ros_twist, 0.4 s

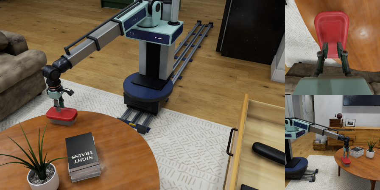R 814 -196 500, 0 0 -100, 98 22 0, 27. Camera 1545 657 1333, -74 -34 -59, -42 91 1

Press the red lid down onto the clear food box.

twist: {linear: {x: -0.041, y: 0.010, z: 0.164}, angular: {x: 0.00, y: -0.01, z: 0.00}}
gripper: {position: 0.096}
